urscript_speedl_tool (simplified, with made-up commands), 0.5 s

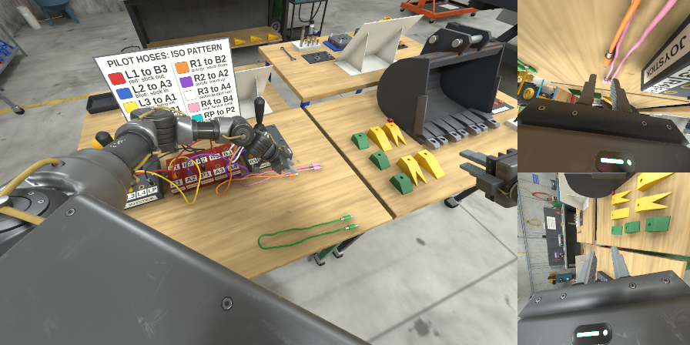R 521 385 327, 4 44 90, 42 81 -41, 27. L 133 631 500, 66 74 11, -16 0 99, 27. Base. Head 25 53. Camera 691, 0 80 60, 100 0 0

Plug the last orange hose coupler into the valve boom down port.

right: speedl(in_tool([0.000, 0.000, 0.000, 0.00, 0.00, 0.00]), a=5)
right: rq_move(192)
left: speedl(in_tool([-0.025, -0.018, 0.084, 0.00, 0.00, 0.00]), a=5)
left: rq_move(192)
set_base([0.000, 0.000, 0.000])
set_head([0.00, 0.00])
